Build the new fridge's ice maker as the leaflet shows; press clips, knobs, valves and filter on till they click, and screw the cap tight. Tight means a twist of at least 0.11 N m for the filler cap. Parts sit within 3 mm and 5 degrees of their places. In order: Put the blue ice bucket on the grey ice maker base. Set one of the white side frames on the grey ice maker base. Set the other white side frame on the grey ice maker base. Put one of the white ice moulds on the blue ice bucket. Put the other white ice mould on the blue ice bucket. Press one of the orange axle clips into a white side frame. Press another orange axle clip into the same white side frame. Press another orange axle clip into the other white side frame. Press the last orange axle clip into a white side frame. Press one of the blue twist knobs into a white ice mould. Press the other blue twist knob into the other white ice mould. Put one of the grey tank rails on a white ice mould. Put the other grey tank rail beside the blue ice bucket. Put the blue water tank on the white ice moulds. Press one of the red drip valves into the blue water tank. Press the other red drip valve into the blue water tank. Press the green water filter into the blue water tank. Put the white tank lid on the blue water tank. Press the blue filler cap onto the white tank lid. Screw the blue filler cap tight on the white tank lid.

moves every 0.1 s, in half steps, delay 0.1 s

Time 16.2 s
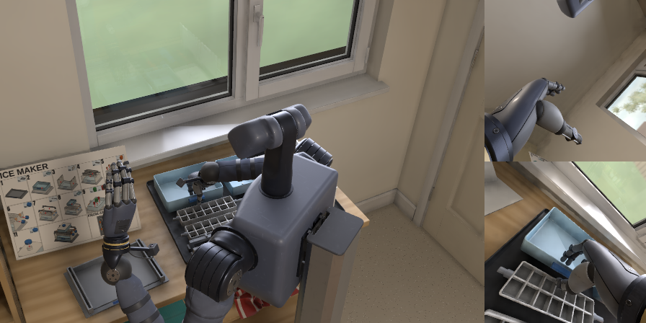C539 R469869647500600500457500591036t515522625i524572625m507572625r490540566l479539560e560807624 L432735520463453580451583526096t515512623i521394624m504394625r487393622l472396602e477833451

Rt500506500m500495500
Rt500505500i500495500m500495500
Rt500505500i500495500m500495500
Rt500505500i500495500m500495500
Rt500505500i500495500m500495500
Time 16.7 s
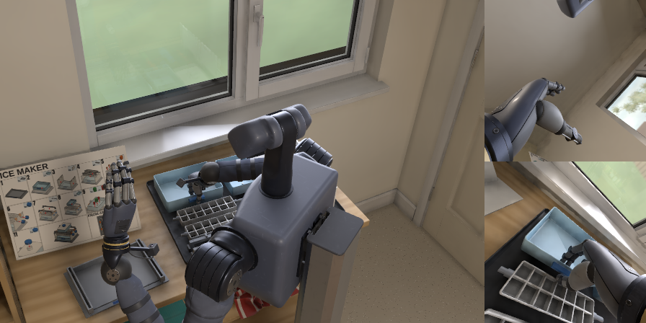C539 R469869647500600500457500591019t515530625i524565625m507564625r490540566l479539560e561807624 L432735520463453580451583526096t515512623i521394624m504394625r487393622l472396602e477833451

Rt500505500i500495500m499500500
Rt500503499i500499500m499498499
Rt501510496i499496498m499494497r500500499l500501498
Rt502517494i498493497m500491496r500500497l501500497
Rt502519493i498491497m500490496l501500497
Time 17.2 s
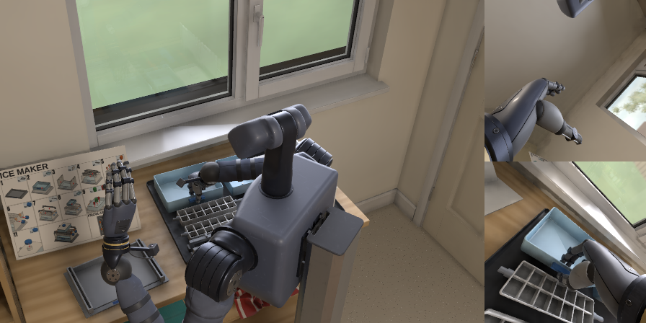C539 R470869647500600500457500591013t515534624i524561625m506562625r490540565l479539558e561807624 L432735520463453580451583526096t515512623i521394624m504394625r487393622l472396602e477833451

Rr500500497l501500497
R500498500502500501500r500500497
R501494498508500505500l500500498
R502492497516500508500r500500497l500500498
R502490497524500511500
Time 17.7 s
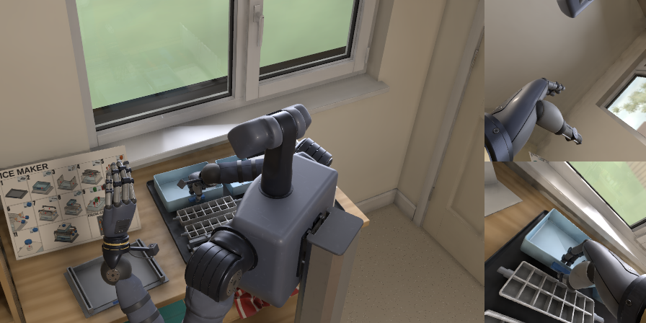C539 R470868647497600504457495590012t515535624i523561625m507561625r491540561l479539554e561807623 L432735520463453580451583526096t515512623i521394624m504394625r487393622l472396602e477833451

R500486496527500513500t501517494i499491497r499501497l500501498
R500470496520500510500e512498500
R502452494511500505500e509486513
R501436477t501515495i498489496m499488494r500501499l500501499
R500434452500498500500
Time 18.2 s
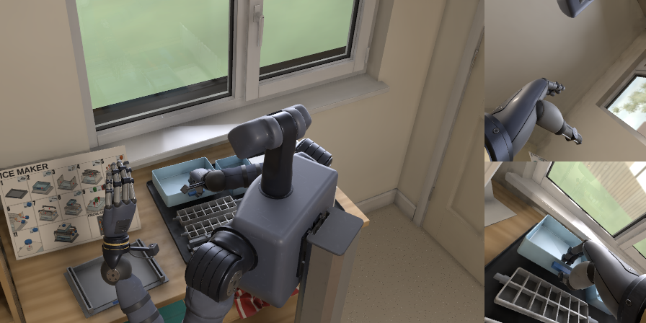C539 R470860646490597521458477588012t515536623i524562626m507563626r490541557l479540552e565807623 L432735520463453580451583526096t515512623i521394624m504394625r487393622l472396602e477833451

R500442429500496500500
R501452413i499489496r500501499l500501499
R497460404500496500500
R492466400e466528479
R486474399501496498500e454534471
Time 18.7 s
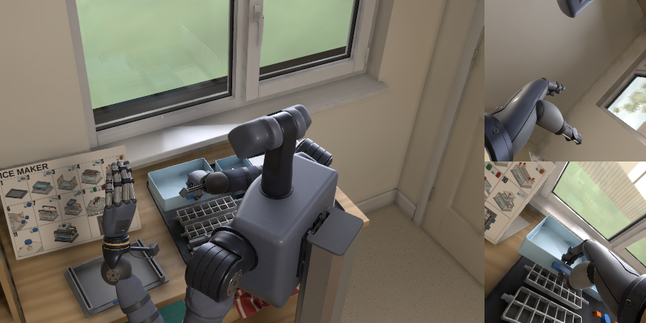C539 R469846624489597520456477587012t515536623i524562626m506563626r490542556l478542551e563810621 L432735520463453580451583526096t515512623i521394624m504394625r487393622l472396602e477833451

R479480399e445540463
R475486398502496501500e438542456
R472492399e437540450
R471496401500496500500e434536446
R468498401e432530443
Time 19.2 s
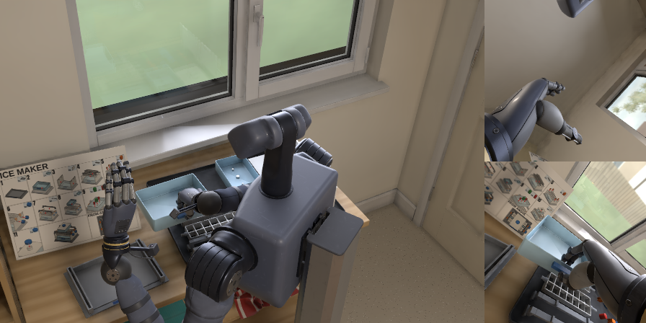C539 R463842597488597520453477585012t515536623i524562626m506563626r490542556l478542551e548820611 L432735520463453580451583526096t515512623i521394624m504394625r487393622l472396602e477833451

R466500400500496500500e440534426
R462500403t502514496r500501500e455542400
R461504404502496501500e460536396
R459506405502496501500
R451512409500496500500
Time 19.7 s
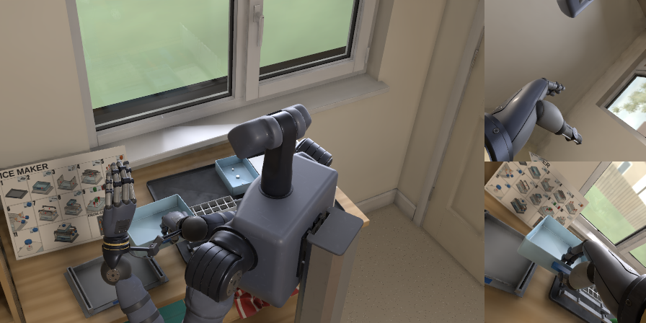C539 R454843570488597520450477584012t515535624i524562626m506562626r490543556l478542551e533830588 L432735519463453580451583526096t515512623i521394624m504394625r487393622l472396602e477833451

R444516417
R441522422501496503500e438488451
R444526429501496503500e431476478
R461532454e448476496
R481536478500498500500e474484507
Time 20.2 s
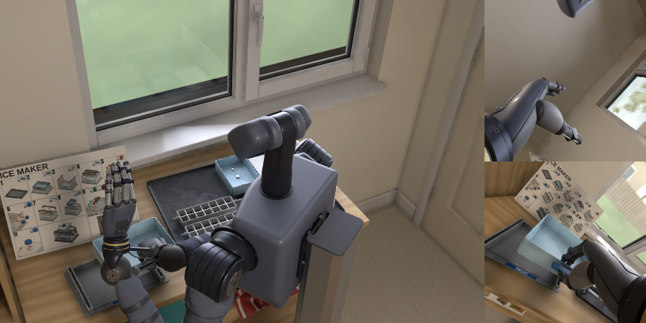C539 R439849548487597520448477582012t515535624i524562625m506562626r490543556l478542551e517828572 L432735519463453580451583526096t515512623i521394624m504394625r487393622l472396602e477833451

R494524494e492494509
hold
hold
hold
hold
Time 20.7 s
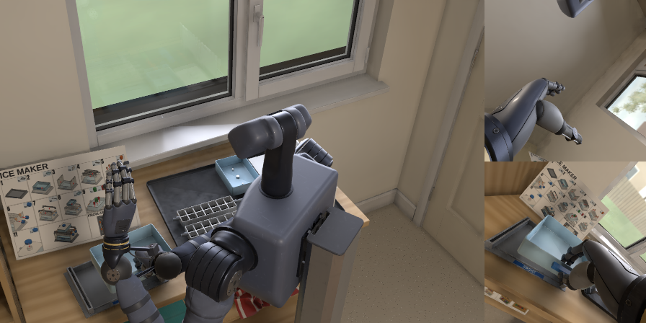C539 R437853547488597519447477582012t515535624i524562625m506562626r490543556l478542551e513826573 L432735520463453580451583526096t515512623i521394624m504394625r487393622l472396602e477833451

hold
R479502496e476486497
R456504491503502499500e450472492
R441506488506504499500e436460488
R439510487e435456487
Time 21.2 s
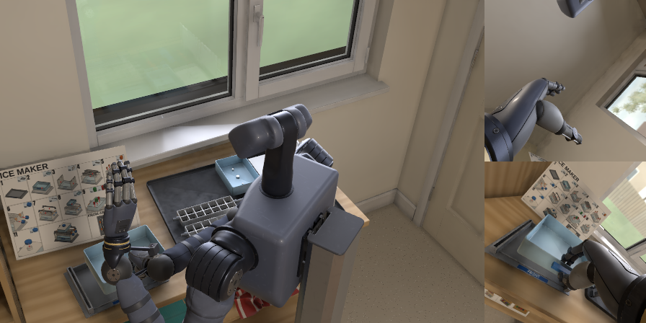C539 R431854546488597520448477582012t515535624i524562625m506562626r490543556l478542551e508823572 L432735520463453580451583526096t515512623i521394624m504394625r487393622l472396602e477833451

R453518492503502499500e452464490
R473524497e469476492
R488516500m499487493e486488496
hold
hold
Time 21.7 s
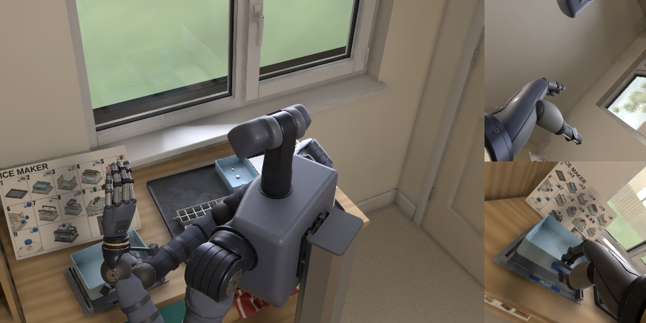C539 R422859544490597522449476583012t515535624i524562625m506562626r490543556l478542551e497815570 L432735520463453580451583526096t515512623i521394624m504394625r487393622l472396602e477833451

hold
R501508498502500501500
R501514498503502502500e495496497
R501510498
hold
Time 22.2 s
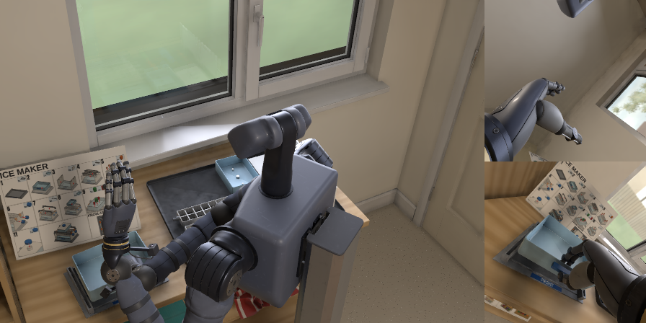C539 R422861544489597523450474583012t515535624i524562625m506562626r490543556l478542551e497814569 L432735520463453580451583526096t515512623i521394624m504394625r487393622l472396602e477833451

hold
hold
R502500501
R502506501
R500510500
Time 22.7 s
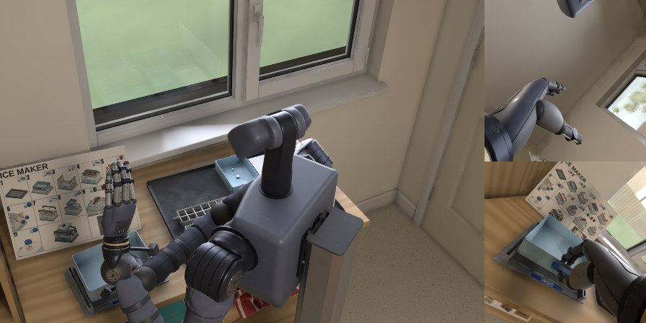C539 R422862544489597523450475583012t515535624i524562625m506562626r490543556l478542551e497814569 L432735519463453580451583526096t515512623i521394624m504394625r487393622l472396602e477833451

R500510500
R500508500
R501510498
R501510498e494496501
R500510500e493494503
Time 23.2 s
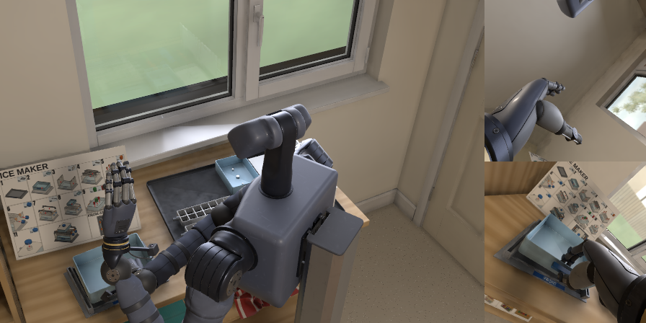C539 R422865544489597523450475583012t515535624i524562625m506562626r490543556l478542551e497815568 L432735520463453580451583526096t515512623i521394624m504394625r487393622l472396602e477833451

R499508502e496496502
R500510500e497498501
R500510500e497498501
R501508498e498498499
hold
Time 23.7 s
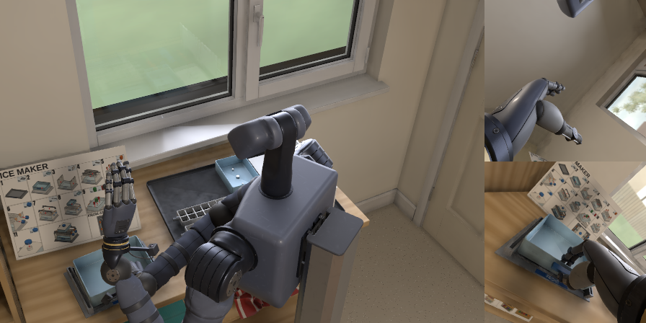C539 R422868544489597523450474583012t515534624i524561625m506561625r490543556l478542551e496814569 L432735520463453580451583526096t515512623i521394624m504394625r487393622l472396602e477833451

hold
Rt502515495m500489495
R500500500500500500500t501507498i499496499m500495498
Rt500499500i500501500m499500500
Rt500498500i500501500m499501500
R502500501t500497500i500502499m500502499
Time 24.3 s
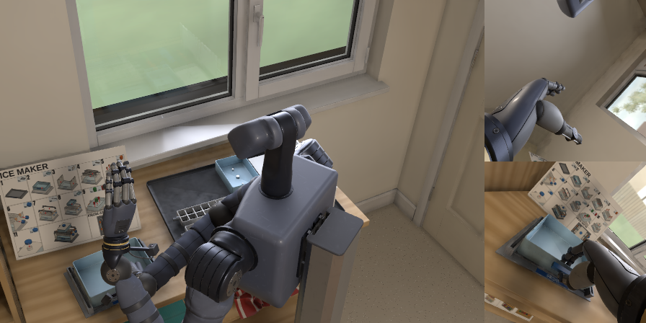C539 R422869544489597523450475583014t515534624i524563626m506563626r490543556l478542551e496814569 L432735520463453580451583526096t515512623i521394624m504394625r487393622l472396602e477833451

Rt500496500i500503500m500503499
Rt500490500i500509500m500508499r500499502l500499502
Rt500490500m500508500r500497504l500499503
Rr500498506l501498506
Rr500499504l500499504
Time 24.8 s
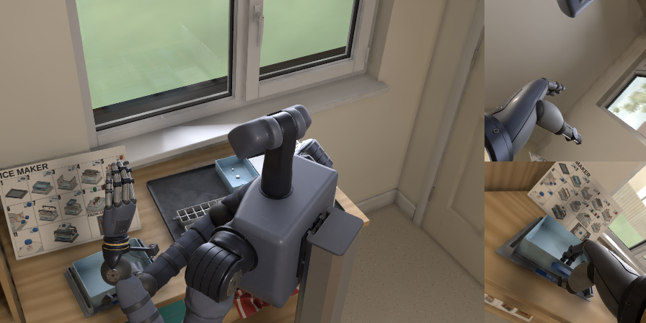C539 R422869544489597523450474583032t515524624i524571625m506571625r490541558l478541552e496814569 L432735519463453580451583526096t515512623i521394624m504394625r487393622l472396602e477833451

Rl500500503
Rr500500502l500500502
hold
Rr500500502
Rr500500502l501500501
Rr500500502
R500484500
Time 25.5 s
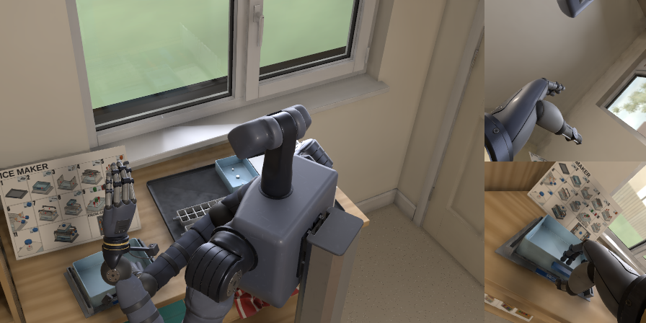C539 R422869544489597523450474583037t514521624i524572625m506573625r490540565l479540558e496814569 L432735519463453580451583526096t515512623i521394624m504394625r487393622l472396602e477833451

R500460500500498500500i500499500m500499500l500499501
R507444519498492499500t501505500i500495500m500495500
R519440545499486497500
R530446571500482496500e524488603
R537456587498480496500t500504499i500498499m500498499e536482615
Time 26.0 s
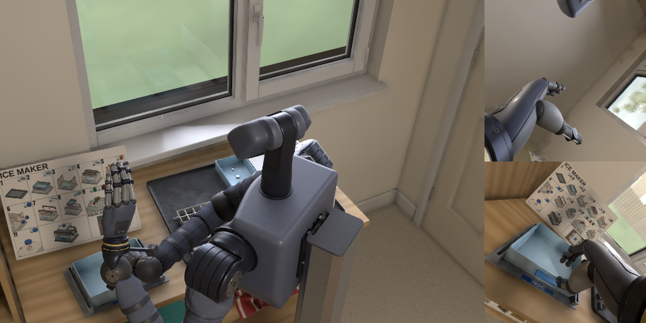C539 R425855553488597522442476578027t515526624i524568625m506568625r490540566l479539560e498812584 L432735519463453580451583526096t515512623i521394624m504394625r487393622l472396602e477833451

R541464592498480496500t500501500i500499500m500499500e549480617
R541466592499480494500t500505499i500497499m500497499l500500499e556476609
R542466591499480494500t501510497i499495499m500494498r500500497l501500497e564472605
R546468591498478496500t500499501i500501501m500501501r500500501l501500500e574466599
R553472588498478496500i500503501r500500501l500500501e585460594
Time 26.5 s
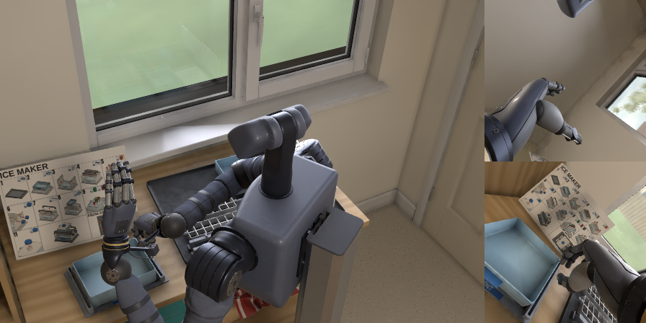C539 R436846575488598518428479566015t516533622i523563624m506563624r490540564l479539558e510807609 L432735519463453580451583526096t515512623i521394624m504394625r487393622l472396602e477833451

R561478586498480496500e593456585
R567482581499480497500m500501500e603452577
R572486577499478497500t500499500e612446566
R578492571499480494500e618442556
R583498567499480494500e621438544
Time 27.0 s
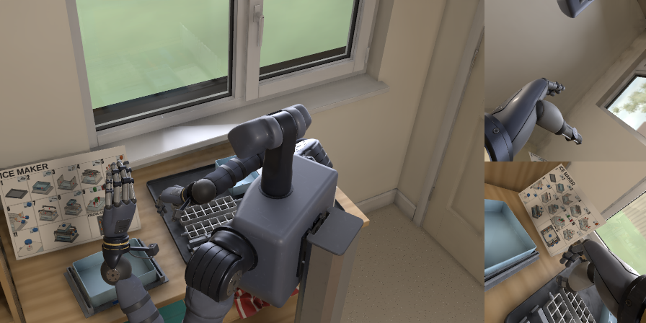C539 R456841600488598514415483549025t515527625i524567625m506567625r490540566l479539559e543791635 L432735520463453580451583526096t515512623i521394624m504394625r487393622l472396602e477833451

R585500564498480496500e624432532
R587500565498480496500e625422520
R587500565498480496500
R585498564498480496500
R586500562498480496500
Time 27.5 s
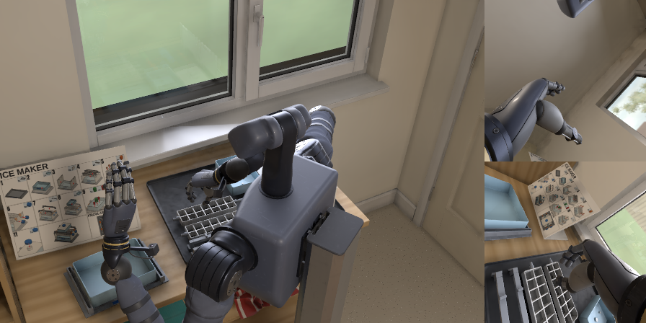C539 R477841616489599511407486534026t515527625i524567625m506567625r490540566l479539559e570775639 L432735520463453580451583526096t515512623i521394624m504394625r487393622l472396602e477833451

R586500562498480496500
R586502562498480496500
R585500564498480496500
R574500554498482496500
R555500540498486499500
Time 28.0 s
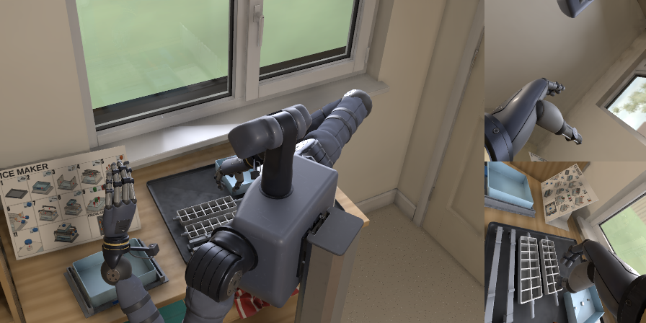C539 R501841633492599508402491516026t515527625i524567625m506567625r490540566l479539559e594754632 L432735520463453580451583526096t515512623i521394624m504394625r487393622l472396602e477833451

R543500530498488499500
R539500527499490497500
R537500524499492497500e498462496
R531500518498492499500e494466498
R525500516501494498500e497476498
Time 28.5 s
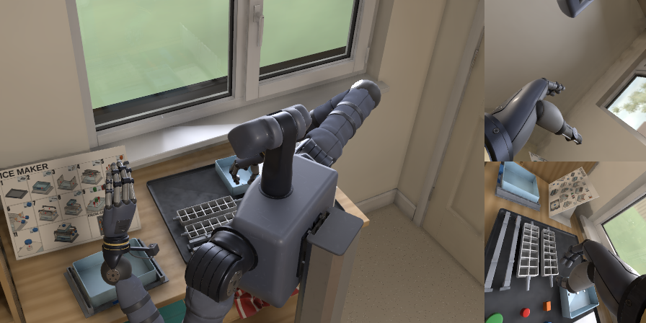C539 R512841641492600505400492506026t515527625i524567625m506567625r490540566l479539559e599743629 L432735520463453580451583526096t515512623i521394624m504394625r487393622l472396602e477833451

R524500518501496498500e510494492 Le500500500
R523500512498494499500e517508487
R521498511e521512485
R521498511500494500500e521512485
R524500511501494498500
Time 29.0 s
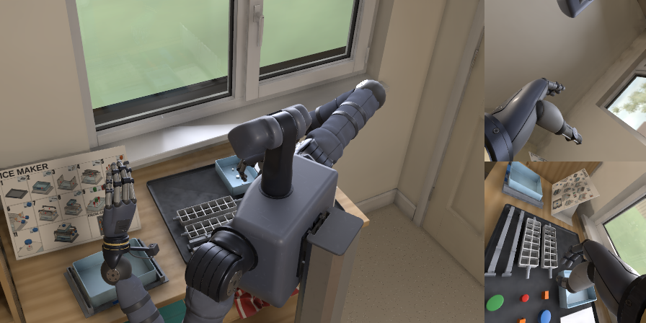C539 R518841645493600505400493502026t515527625i524567625m506567625r490540566l479539559e602741626 L432735520463453580451583526096t515512623i521394624m504394625r487393622l472396602e477833451

R534502514499492497500
R562502525498486496500
R586500536499482497500
R599498535498480499500
R602500529498480496500
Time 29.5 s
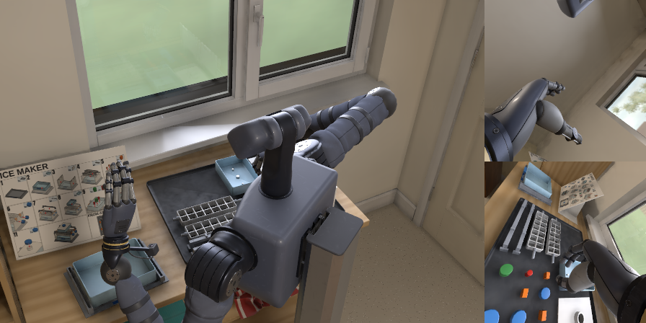C539 R537841652494600503401495488026t515527625i524567625m506567625r490540566l479539559e611744618 L432735520463453580451583526096t515512623i521394624m504394625r487393622l472396602e477833451

R604500526498480496500
R603500525498478496500
R603500525499478494500
R603500525499480494500
R603500525498480496500
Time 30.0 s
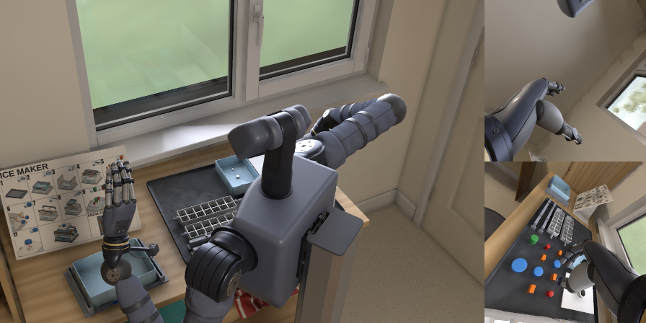C539 R563841658497600501405498470026t515527625i524567625m506567625r490540566l479539559e615745614 L432735520463453580451583526096t515512623i521394624m504394625r487393622l472396602e477833451

R595500522498482496500
R576502518499484494500
R552502512500488496500e500516504
R525500506e504514498
hold
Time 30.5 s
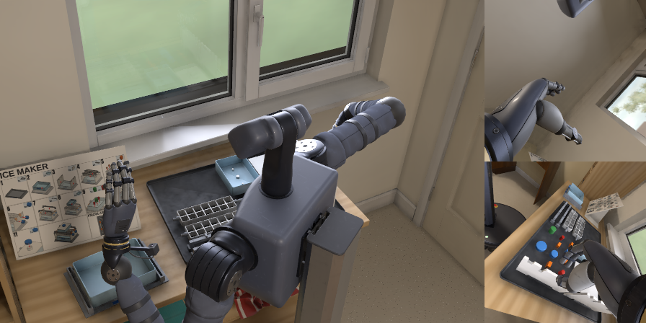C539 R583841663499600500410499457026t515527625i524567625m506567625r490540566l479539559e615748614 L432735520463453580451583526096t515512623i521394624m504394625r487393622l472396602e477833451

hold
hold
R502518504
R505536508498502499500
R503540507
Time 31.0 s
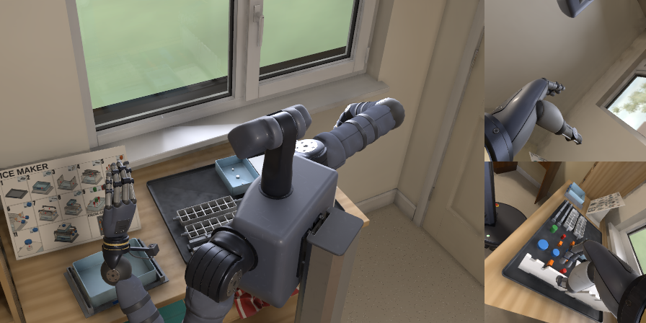C539 R584843664500600500410500457026t515527625i524567625m506567625r490540566l479539559e615749615 L432735519463453580451583526096t515512623i521394624m504394625r487393622l472396602e477833451

R502536504
R502532501
R501528498
R500518500
hold
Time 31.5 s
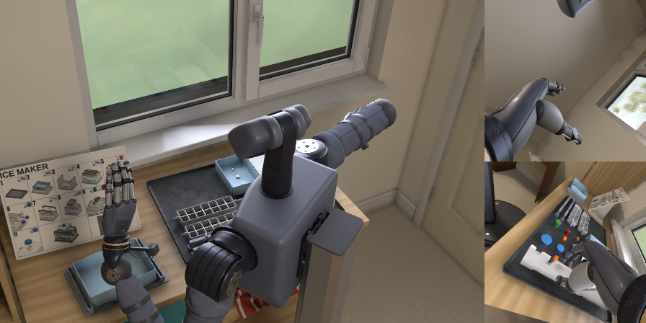C539 R585853665500600499409500458026t515527625i524567625m506567625r490540566l479539559e610753620 L432735520463453580451583526096t515512623i521394624m504394625r487393622l472396602e477833451

hold
Rt500505500i500496500m500496500
Rt500506500m500495500
Ri500495500m500495500
Rt500505500i500495500m500495500
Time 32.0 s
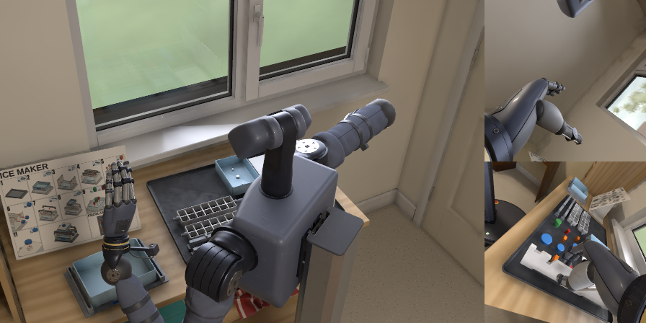C539 R585853665500600500409500458016t515532625i524563625m506563625r490540566l479539559e610754620 L432735520463453580451583526096t515512623i521394624m504394625r487393622l472396602e477833451

Rt500505500i500495500m500495500
Rt500505500i500495500m500495500
Rt500505500i500495500m500495500
Rt500505500i500495500m500495500
Rt500500499i500495500m500499500
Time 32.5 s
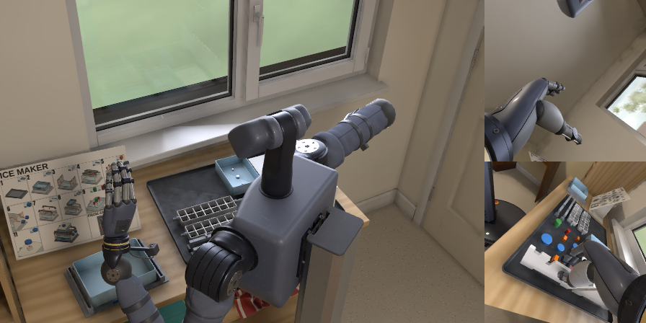C539 R585853665500600499409500458004t515537625i524556626m506556626r490540566l479539559e610754620 L432735520463453580451583526096t515512623i521394624m504394625r487393622l472396602e477833451

Rt500504498i500498499m500498498
Rt501511496i499497498m500496497r500500498l500500499
Rt501517494i498495497m500493497r500500497l501500497
Rt502518494i498493497m500493497
Rt501516494r500500497l501501497
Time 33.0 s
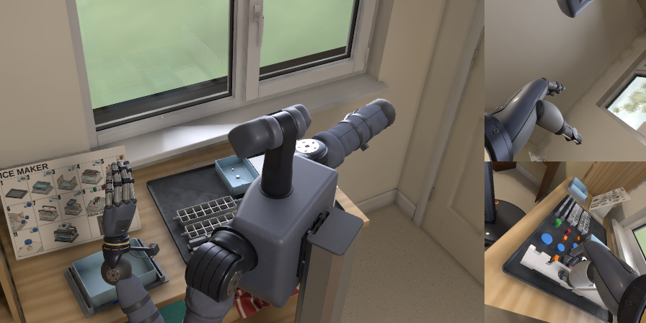C539 R585853665500600499409500458002t515539624i523555625m506555625r490540564l479539557e610754620 L432735520463453580451583526096t515512623i521394624m504394625r487393622l472396602e477833451

Rm499492496r500500497
Rl500500498
Rr500500497l500500498
R499496497
R499474497r499501497l500501498
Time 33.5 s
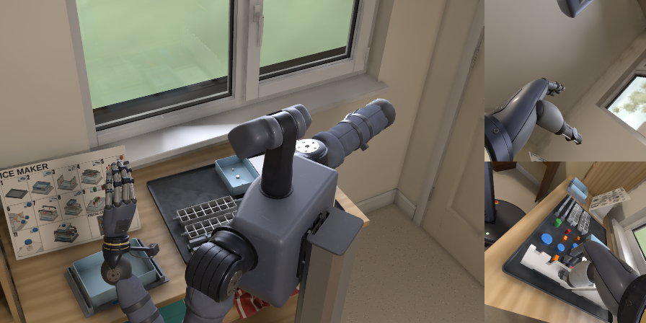C539 R585853665500600499409500458001t515539624i523555625m506555625r491540560l479540554e610754620 L432735520463453580451583526096t515512623i521394624m504394625r487393622l472396602e477833451

R498452499
R488436492
R473432483500498500500r500501499l500501499
R445450467
R419472453500498500500
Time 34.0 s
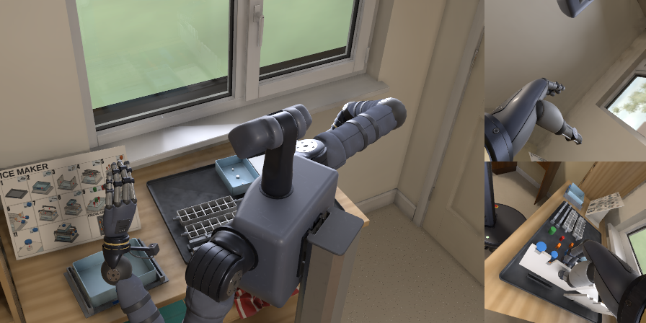C539 R580839662500600500410500457001t515539624i524555625m506555625r490541557l478541552e616748614 L432735520463453580451583526096t515512623i521394624m504394625r487393622l472396602e477833451

R406484447r500501499l500501499
R406486447
R407488445500498500500
R407488445
R407486445499498502500
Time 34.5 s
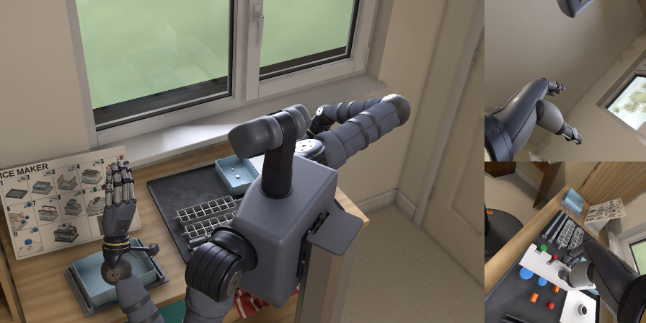C539 R555835647501600500410501456001t515539624i524555625m506555625r490542556l478542551e617744611 L432735520463453580451583526096t515512623i521394624m504394625r487393622l472396602e477833451

R407486445
R407488445
R407488445499498502500
R408488446
R407490448500498500500
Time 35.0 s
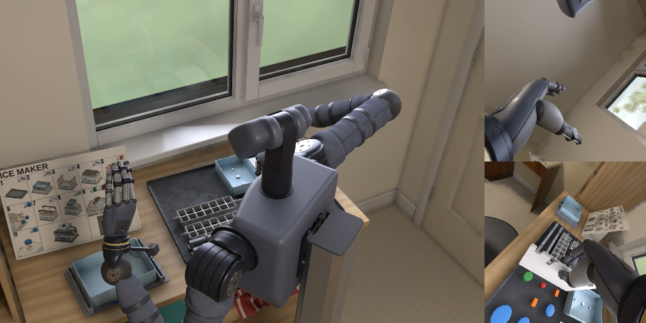C539 R530832632501600499411500454001t515539624i524555625m506555625r490542556l478542551e612743618 L432735520463453580451583526096t515512623i521394624m504394625r487393622l472396602e477833451

R407492445
R407492445
R407492445499498502500
R407494445
R407496445
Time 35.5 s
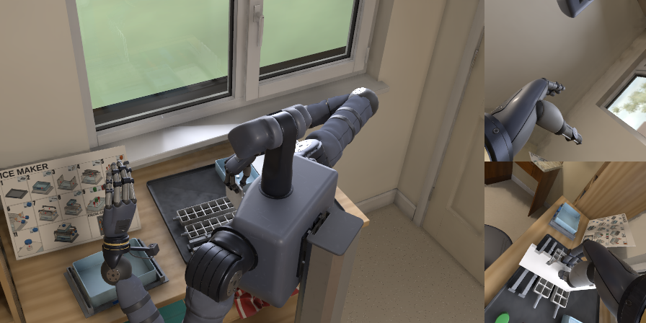C539 R504830617501600499412500452001t515539624i524555625m506555625r490542556l478542551e598751630 L432735520463453580451583526096t515512623i521394624m504394625r487393622l472396602e477833451

R407498445502500501500
R407498445502498501500
R406498447
R407498445e395542523
R407498445500498500500
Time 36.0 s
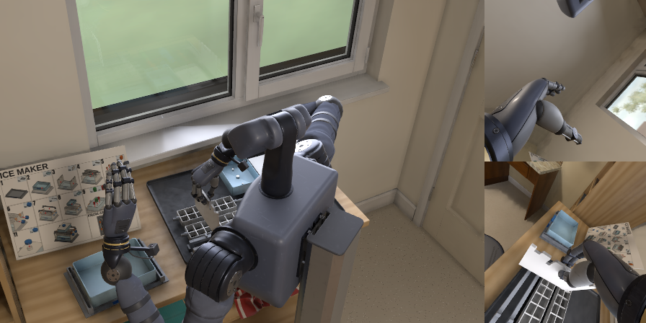C539 R478830602501600500413501451001t515539624i524555625m506555625r490542556l478542551e575765640 L432735520463453580451583526096t515512623i521394624m504394625r487393622l472396602e477833451

R407498445
R407498445
R407498445
R407498445499498502500
R408496446
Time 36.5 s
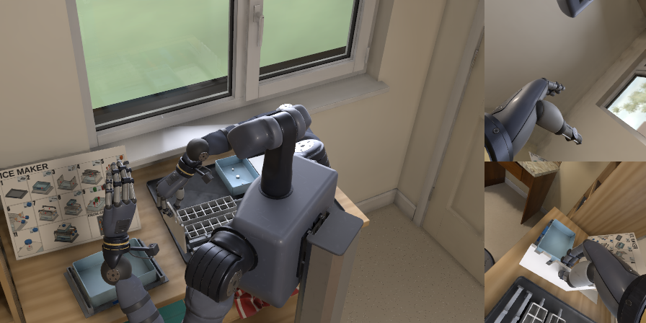C539 R450830586501600499413501450001t515539624i524555625m506555625r490542556l478542551e538777639 L432735520463453580451583526096t515512623i521394624m504394625r487393622l472396602e477833451

R408496446502498501500e396510469
R407496445502498501500e398504463
R407496445
R408494446499498502500
R408494446t502515495r500501500
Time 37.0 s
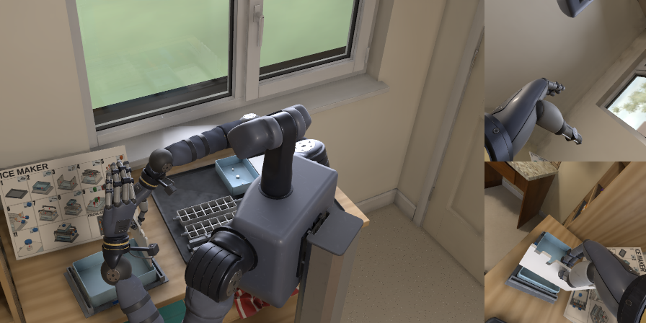C539 R427829572501600500414501449001t515539624i524555625m506555625r490542556l478542551e515779631 L432735520463453580451583526096t515512623i521394624m504394625r487393622l472396602e477833451

R407494445
R407496445502498501500
R407496445
R408494446501498503500e425486417
R407494448e430484408
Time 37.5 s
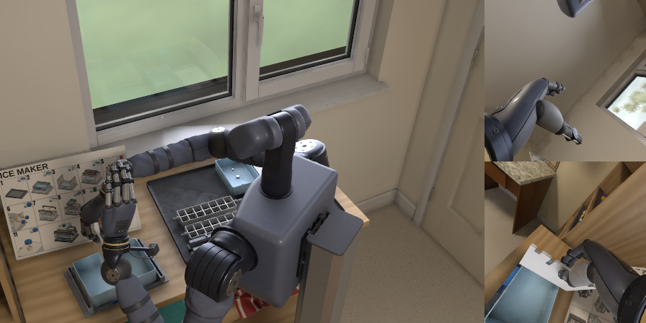C539 R401828557502600500415501447001t515539624i524555625m506555625r490543556l478542551e492779612 L432735520463453580451583526096t515512623i521394624m504394625r487393622l472396602e477833451

R414502452e435478404
R442518465e455482426
R467528484501498503500
R488522497
hold
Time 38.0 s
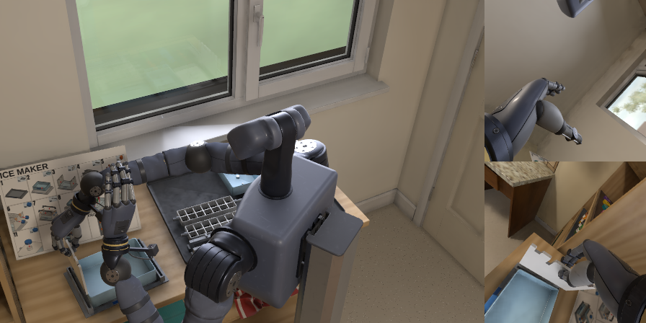C539 R385832547501600500416501446001t515539624i524555625m506555625r490543556l478542551e478775590 L432735519463453580451583526096t515512623i521394624m504394625r487393622l472396602e477833451

hold
hold
hold
R501524498502500504500
R502548497505498508500
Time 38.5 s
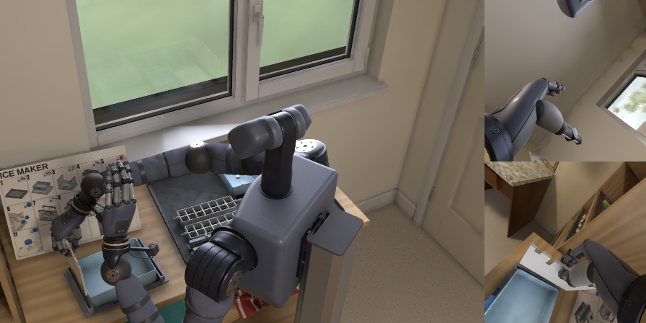C539 R385833547500600500416500446001t515539624i524555625m506555625r490543556l478542551e478776590 L432735519463453580451583526096t515512623i521394624m504394625r487393622l472396602e477833451

R505554496505498508500
R504546493503498507500
R503528495502498504500
R501508498
hold
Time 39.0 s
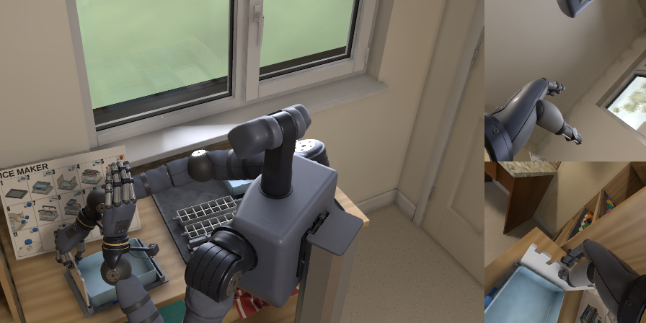C539 R385844546495600503417498444001t515539624i524555625m506555625r490543556l478542551e479782588 L432735519463453580451583526096t515512623i521394624m504394625r487393622l472396602e477833451

hold
hold
hold
R500502500
R500506500503500499500
